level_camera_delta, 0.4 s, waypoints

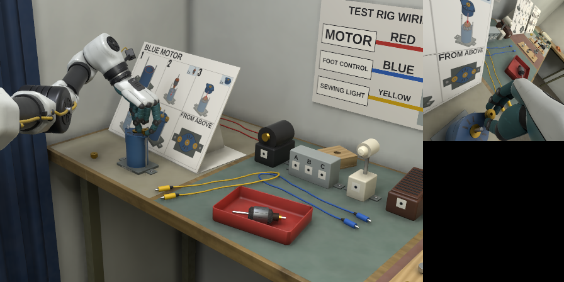R -163 498 1306, 0 100 0, 93 0 -38, 12, tips 14 33 124, 24 60 125, 6 60 125, -10 42 56, -22 42 51. Base. Camera 1477, 1 38 93, 100 -2 0

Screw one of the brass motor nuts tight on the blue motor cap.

R501499500500486500506t500496500i500504500m500504501r500500500l501499500 B500500500
